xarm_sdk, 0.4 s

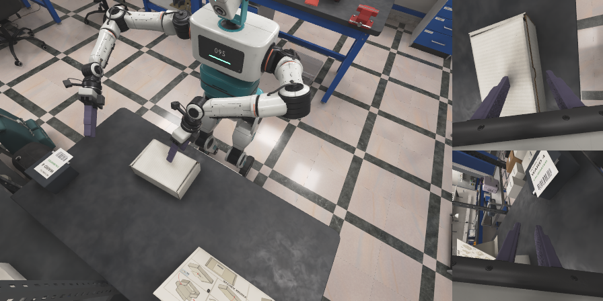R 626 -310 123, 76 47 -45, -29 -38 -88, 30. L 500 13 80, 31 -26 -92, -95 -1 -31, 75. Base. Camera 809 375 847, -48 -22 -85, -50 86 6
right.set_servo_cartesian([626.4, -309.9, 122.6, -117.1, -8.6, -53.8])
right.set_gripper_position(197)
left.set_servo_cartesian([500.2, 13.0, 80.5, -161.0, -14.6, -94.0])
left.set_gripper_position(500)
base.move(0.0, 0.0, 0.0)

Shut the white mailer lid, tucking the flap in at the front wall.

right.set_servo_cartesian([668.9, -361.4, 112.2, -105.6, 9.1, -60.8])
left.set_servo_cartesian([500.7, 13.6, 81.7, -161.3, -14.9, -94.0])
left.set_gripper_position(499)
